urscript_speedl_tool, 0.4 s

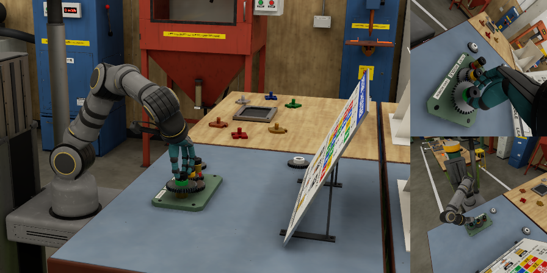R -49 482 1292, 1 100 -3, 47 2 88, 29, tips 13 20 105, 20 62 105, 5 62 106. Base. Camera 558, 0 29 96, 100 -1 0

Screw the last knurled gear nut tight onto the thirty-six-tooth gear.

speedl(in_tool([-0.001, 0.000, 0.000, 0.00, 0.00, -0.08]), a=5)
rq_move(234)
set_thumb([0.012, 0.099, -0.049])
set_index([-0.005, -0.055, -0.015])
set_middle([-0.003, -0.053, -0.020])
set_base([0.000, 0.000, 0.000])
